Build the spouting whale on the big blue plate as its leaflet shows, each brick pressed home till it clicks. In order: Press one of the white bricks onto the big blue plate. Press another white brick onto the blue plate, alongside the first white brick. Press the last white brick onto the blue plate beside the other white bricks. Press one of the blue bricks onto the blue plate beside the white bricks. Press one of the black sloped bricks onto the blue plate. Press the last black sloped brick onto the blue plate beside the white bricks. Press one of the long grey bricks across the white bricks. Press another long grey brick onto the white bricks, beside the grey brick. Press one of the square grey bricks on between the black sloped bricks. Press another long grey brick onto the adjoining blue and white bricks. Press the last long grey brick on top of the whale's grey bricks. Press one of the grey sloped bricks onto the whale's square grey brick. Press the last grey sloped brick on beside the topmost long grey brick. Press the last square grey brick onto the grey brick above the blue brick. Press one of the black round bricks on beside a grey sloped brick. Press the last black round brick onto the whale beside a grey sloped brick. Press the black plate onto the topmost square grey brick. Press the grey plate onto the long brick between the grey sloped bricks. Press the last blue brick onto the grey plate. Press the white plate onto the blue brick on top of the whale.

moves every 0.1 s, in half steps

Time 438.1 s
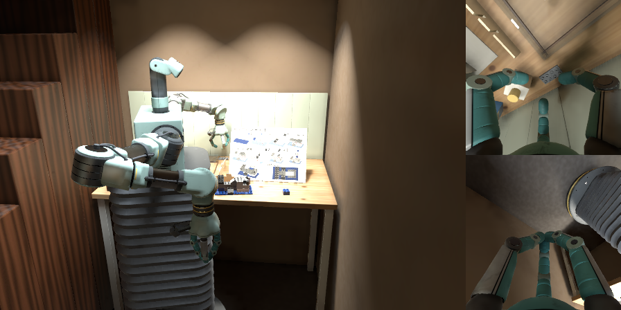C521 R478665470500600500499500600000t500494646i507506646m494506647e412587455 L479685776506600502405505531052t500534634i530483634m470483634e418607739

L514506522515598481500m501500500
L525520535511572486500i499500500
L532534544506542490500
L535538545
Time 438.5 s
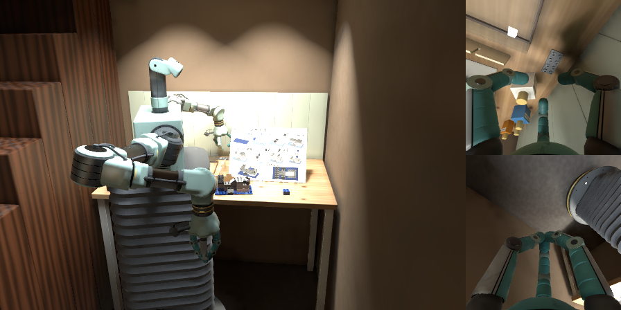C521 R478665470501600500499500600000t500494646i507506646m494506647e412587455 L482687781516599504429509570051t500533634i529483634m471483634e420607739

L528534537e571502502
L517522525502500499500
L506510512
L500502504
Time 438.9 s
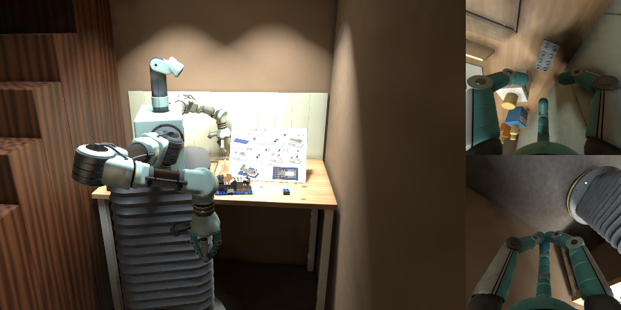C521 R478665470500600500499500600000t500494646i507506646m494506647e412586455 L487692785517599504430509571050t500533634i529483634m471483634e429607739

hold
hold
L499500503
hold
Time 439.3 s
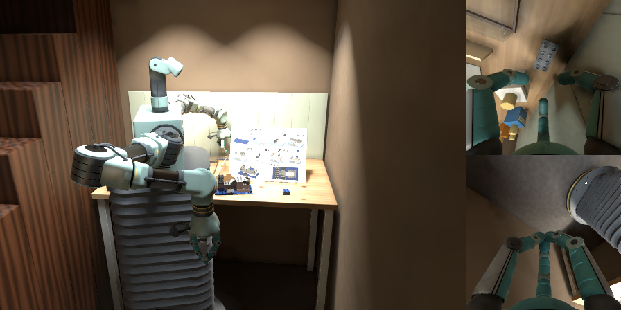C521 R478665470501600500499500600000t500494646i507506646m494506647e412586455 L487692786517598505430508571050t500533634i529483634m471483634e429608739

hold
hold
L497510504t500501499
L496524505
L494542505497502499500
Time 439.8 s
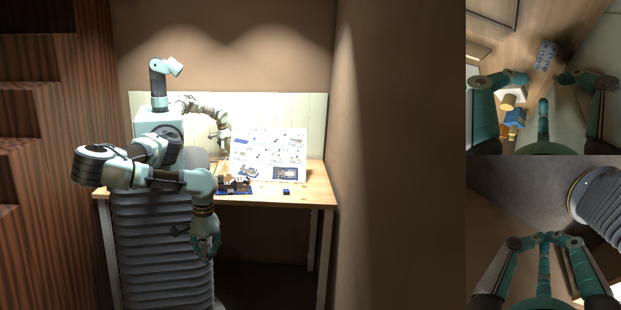C521 R478665470501600500499500600000t500494646i507506646m494506647e412586455 L487694786517598506429508570050t500533634i529483634m471483634e430608739

L494552505
L494556505
L496554505
L496542505t500501501
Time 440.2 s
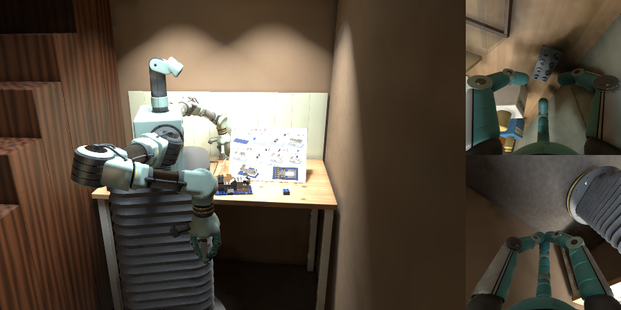C521 R478666470500600500499500600000t500494646i507506646m494506647e412586455 L487702786517598506429508570050t500533633i529483634m471483634e434611738

L496532505
hold
L496510505
hold
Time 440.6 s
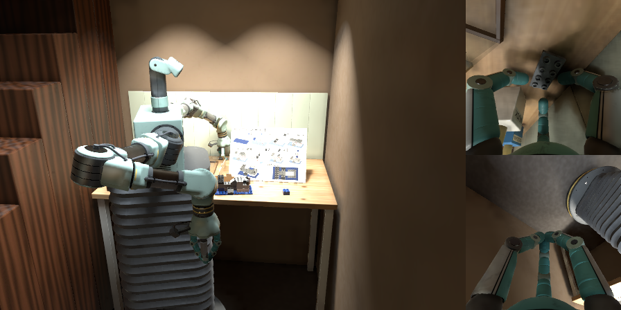C521 R478665470500600500499500600000t500494646i507506646m494506647e412586455 L487706786517598506429508570051t500533634i529483634m471483634e436613738

hold
hold
L495502503
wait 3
Lt500492498i493504498m507504498
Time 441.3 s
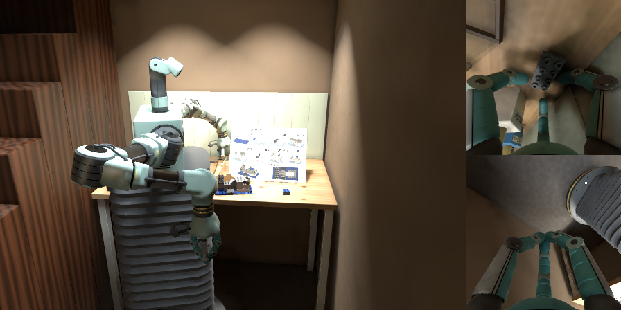C521 R478665470500600500499500600000t500494646i507506646m494506647e412586455 L487706786517598506429508570050t500533634i529483634m471483634e436613738

Lt500488498i490506498m510506498
Lm509505499
L496500502496504500500t500497500i498501500
Lt500496499i498503498m501500499
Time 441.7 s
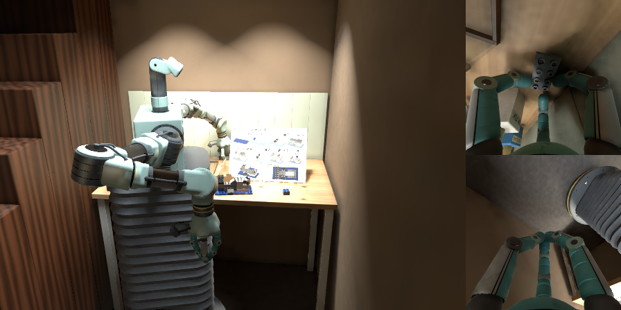C521 R478665470501600500499500600000t500494646i507506646m494506647e412586455 L486706786517598505429509570033t500524634i523485634m481489633e436613738

Lt500495498i495505497m502501498
hold
hold
L499496498
L499492498
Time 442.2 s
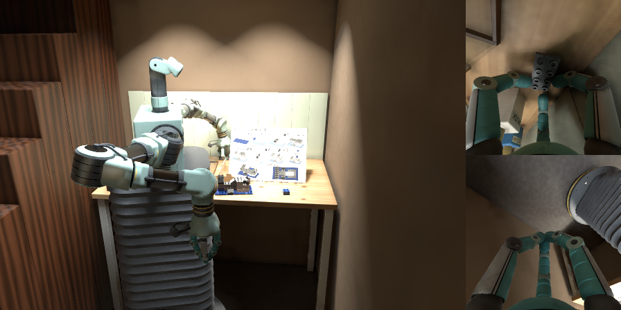C521 R478665470501600500499500600000t500494646i507506646m494506647e412586455 L486706786517598505429509570031t500523634i522485633m482489631e436614738

L500484500
L498476501
L497468499
L496464500
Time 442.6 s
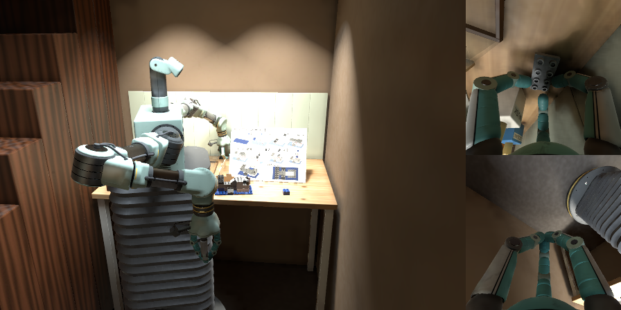C521 R478665470500600500499500600000t500494646i507506646m494506647e412586455 L487704786517598504430509570031t500523634i522484634m482489631e435612738

L496468500
hold
hold
hold
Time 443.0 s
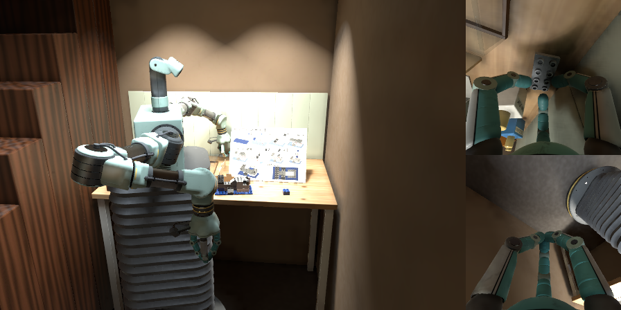C521 R478665470501600500499500600000t500494646i507506646m494506647e412586455 L486701786517598504430509571031t500523634i522484634m482489631e433611739

hold
L487472480
L476444458
L465408433t500496497i497506497m499500500
L459382422i498506498
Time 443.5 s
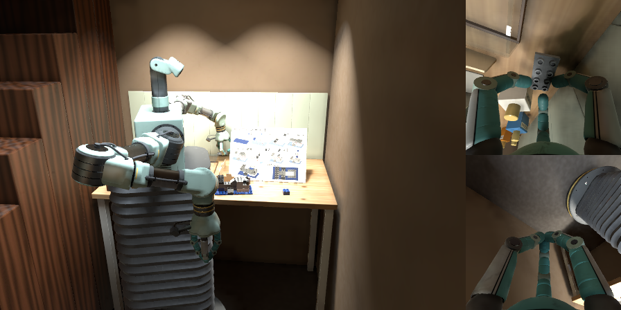C521 R478665471500600500499501600000t500494646i507506646m494506647e412586455 L484696783517599504430509571031t500523634i522484634m482489631e423608739

L461358425
L468344438500502500500i497506497
L477334456500510500500i495506497
L484328470498522501500m501500499
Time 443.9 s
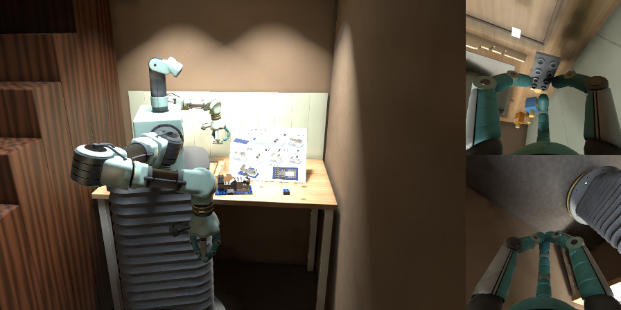C521 R478665470501600500499500600000t500494646i507506646m494506647e412586455 L478671771517598504431509572032t500523633i524485634m481489631e406606737

L493326474498532501500e496488497
L500330469498540501500e518486504
L512348437498546501500e528488506
L524376404498550501500i494506496
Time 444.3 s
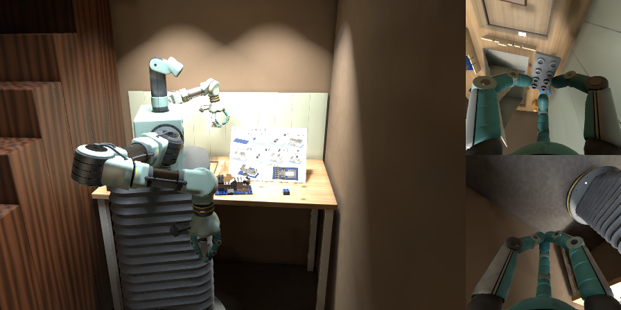C521 R478665470500600500499500600000t500494646i507506646m494506647e412586455 L478644766518598500446509584032t500523633i524485634m482489630e406605737

L536422369500556500500
L542466350500558500500
L540506339500560500500
L542528338498562501500
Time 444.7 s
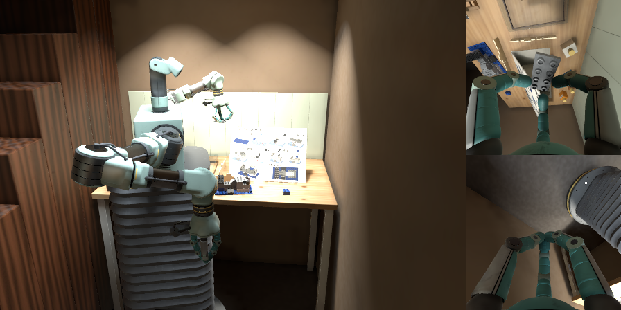C521 R478665470500600500499500600000t500494646i507506646m494506647e412586455 L485635743517598496475508597031t500523633i523485633m482489630e410603738

L540544339498564501500
L542548338498564501500
L542550338497564499500
L542552338497564499500
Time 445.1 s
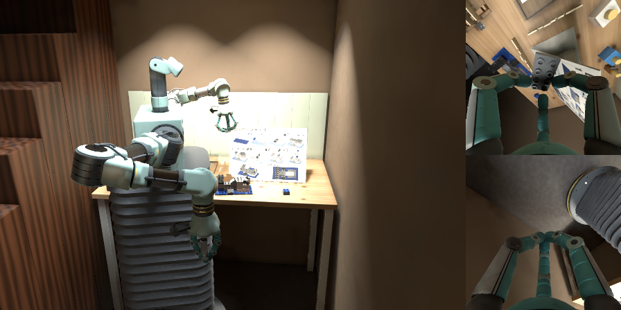C521 R478665470500600500499500600000t500494646i507506646m494506647e412586455 L492643717514599490511508599031t500523633i523485633m482489630e418602739

L542552338497562499500
Re500502500 L541554341497560499500e616492494
L541560344499556498500
L539568349500554500500
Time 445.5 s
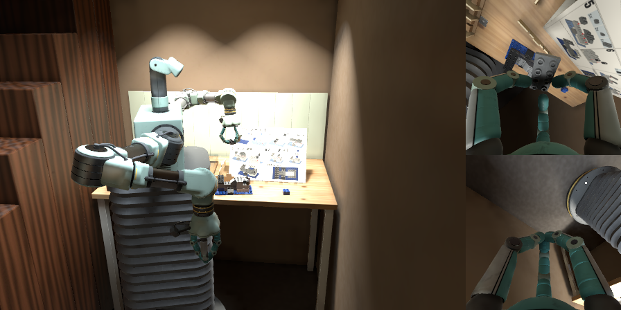C521 R478665470500600500499500600000t500494646i507506646m494506647e412586455 L499652691509599486543509590031t500523633i523485633m482489630e435601739

L536584357499550498500
L533600372497546499500
L524610399497538499500
L518610430497530499500
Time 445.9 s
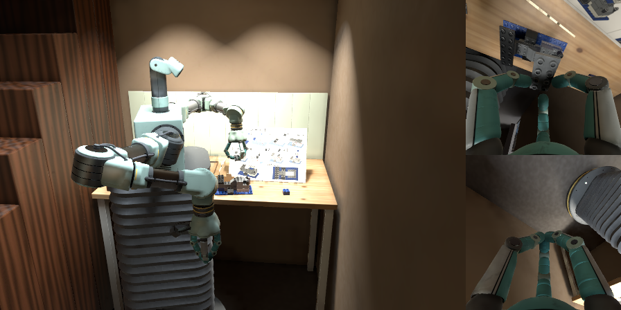C521 R478665470500600500499500600000t500494646i507506646m494506647e412586455 L504665672506599484564509577031t500523633i523485633m482489630e457606733

L508596460499518498500
L501576481499510498500
L499548494
L498526501t500497499i496505497m499500501
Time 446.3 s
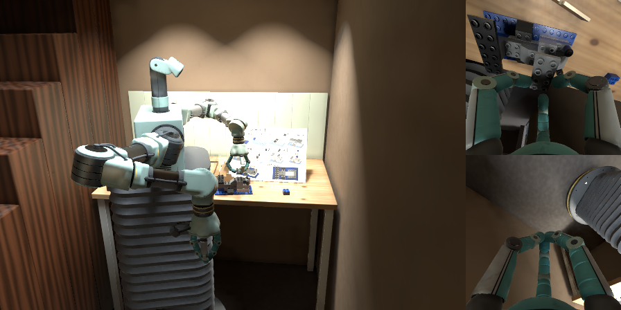C521 R478665470500600500499500600000t500494646i507506646m494506647e412586455 L506681664504598483572509569031t500523633i523485633m482489630e462613730

hold
L498502501500500500500
L498498501i496504498
hold
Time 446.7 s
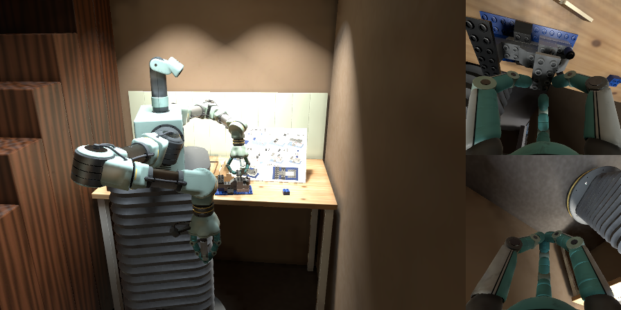C521 R478665470501600500499500600000t500494646i507506646m494506647e412586455 L506683664504598483572509569032t500523633i523485633m482489631e462614730

hold
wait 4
L497498504
hold
hold
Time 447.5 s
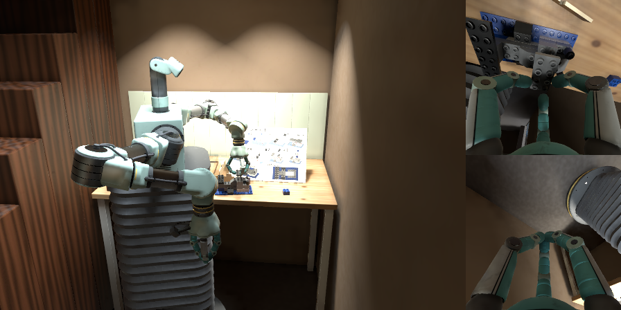C521 R478665470500600500499500600000t500494646i507506646m494506647e412586455 L506683665504598483572509569032t500523633i523485633m482489631e462614730

hold
hold
L500504500
L503510501500498500500
L503518501
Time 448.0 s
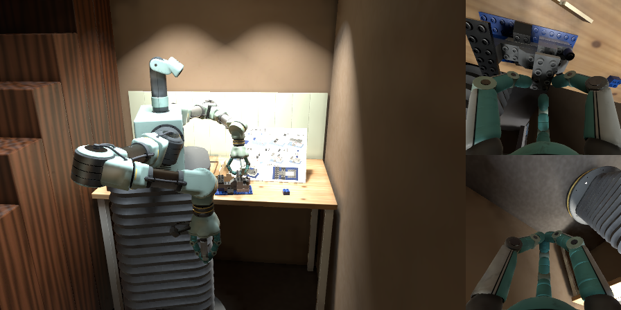C521 R478665470500600500499500600000t500494646i507506646m494506647e412586455 L506684665504598483572509569032t500523633i523485633m482489631e462614730

L501522502
L498522501
L498522501e505502497
L498518501e505500497
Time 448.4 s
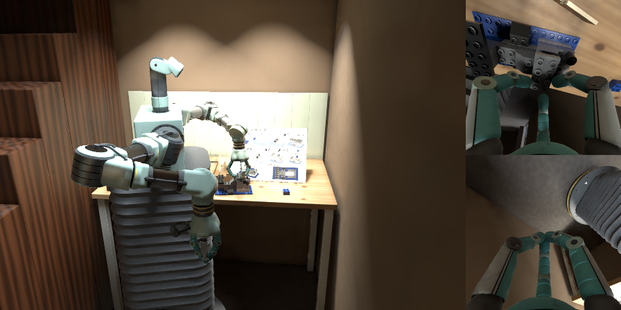C521 R478665470500600500499500600000t500494646i507506646m494506647e412586455 L506688665504598483571509570032t500523633i523485633m482489631e462616730

L498514501e504502498
L498510501
L498508501
hold
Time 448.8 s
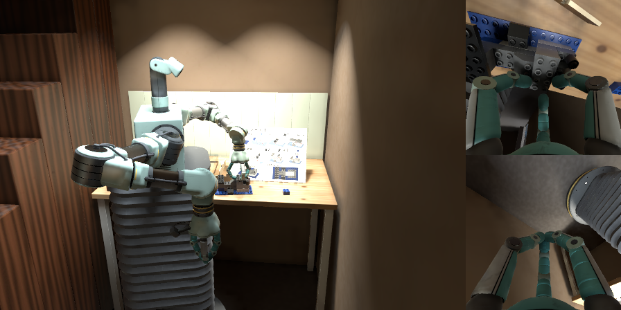C521 R478665470500600500499500600000t500494646i507506646m494506647e412586455 L507690665504598483571509570032t500523633i523485633m482489631e463616730

L500502500
L499502503
hold
L495500503
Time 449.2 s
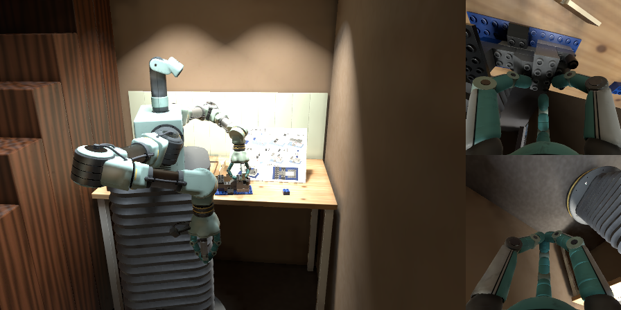C521 R478665470501600500499500600000t500494646i507506646m494506647e412586455 L507690665504598483571509569032t500523633i523484633m482489631e463616730

L494500501t500496498i496506498
L493500499m501500500
L496500497
L499500498
L502500499
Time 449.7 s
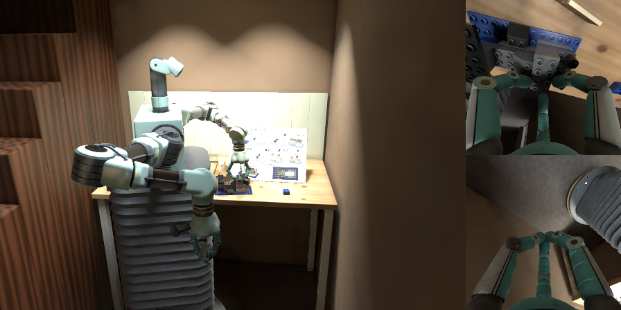C521 R478665470500600500499500600000t500494646i507506646m494506647e412586455 L506690665504598483571509570031t500523633i523485633m482489631e463616730

hold
L499500503
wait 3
Lt500498499i498503499
L496498502t500500501i499500500
L496496502t500502500i501499500m499499500
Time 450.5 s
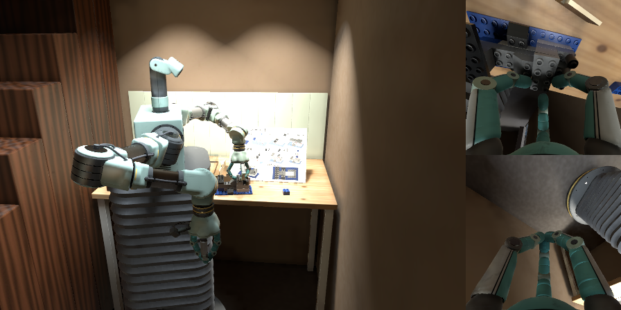C521 R478665470500600500499500600000t500494646i507506646m494506647e412586455 L507690665504598483571509570031t500523633i522484633m482489631e463616730

L498494501t500503500i503499500m497498500
L498490501t500505499i505498500m496498500
L498486501t500505500i503499500m494497501
L498482501t500503500i500501500
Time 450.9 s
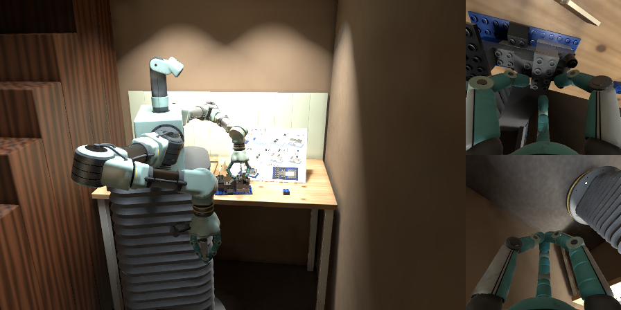C521 R478665470500600500499500600000t500494646i507506646m494506647e412586455 L507689665504598483571509570040t500528633i526483633m478487631e463616730

L498480501i499502500
L498484501m498499501
hold
Li500501500
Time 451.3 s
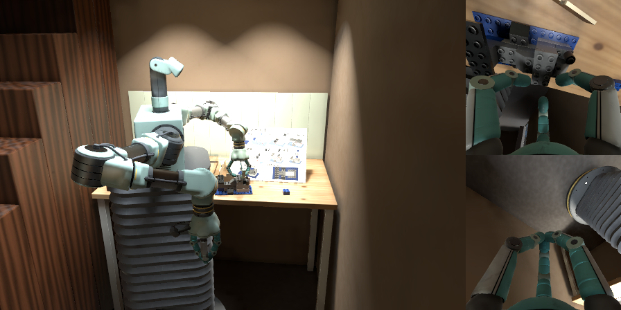C521 R478665470500600500499500600000t500494646i507506646m494506647e412586455 L507686665504598483571509570042t500529633i525484633m475486632e463615730

hold
hold
L497498504503500501500t500494499i496503499m504503500
L496498505505500502500
L495500507507500501500i496503500m504502500
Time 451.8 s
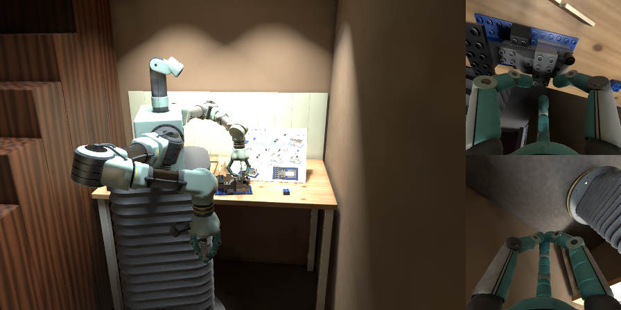C521 R478665470500600500499500600000t500494646i507506646m494506647e412586455 L506686665503599485571508570034t500524632i522487632m478488632e463615730

L495500507508500503500t500497500i496502500m504502500
L495500507510500502500i496502500m504502500
L495500507510500502500t500497500i496502500m504502500
L495500507510500502500t500497500i496502500m504502500
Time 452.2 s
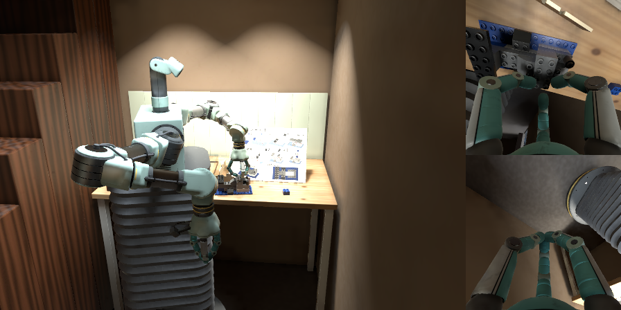C521 R478665470500600500499500600000t500494646i507506646m494506647e412586455 L506687667503599490571505570025t500521632i518490632m483490633e465614729

L496500509508500503500t500496500i496502500m504502500
L497498508507500501500t500496500i496502500m504503500
L497498508507500501500t500496500i496503500m504503500
L495500507508500503500t500496500i496503500m504503500
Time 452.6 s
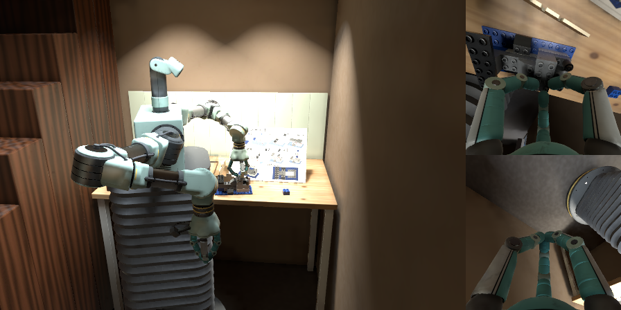C521 R478665470500600500499500600000t500494646i507506646m494506647e412586455 L506687668502600493571503570016t500517633i514492633m487493633e466614729

L495500507508500503500t500496500i496503500m504502500
L495500507510500502500t500496500i496502500m505502500
L495500507508500503500t500496500i496502500m505502500
L497508506t500495500i495502500m505503500
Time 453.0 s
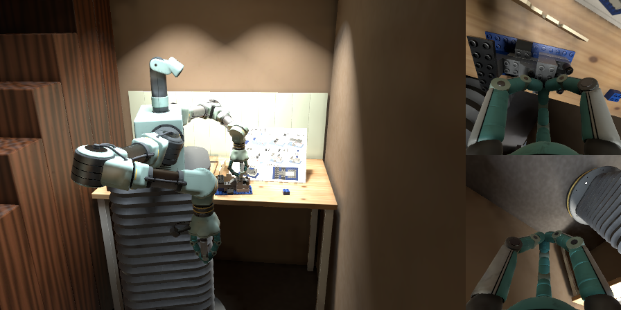C521 R478665470500600500499500600000t500494646i507506646m494506647e412586455 L505687669500600499571501570004t500511633i509495633m493495633e468613728

L497516504503500501500t500495500i496502500m505503500
L497524504t500495500i496502500
L496528502t500499499i499501499m502501499
L496538502t500493495i489506492m510506492
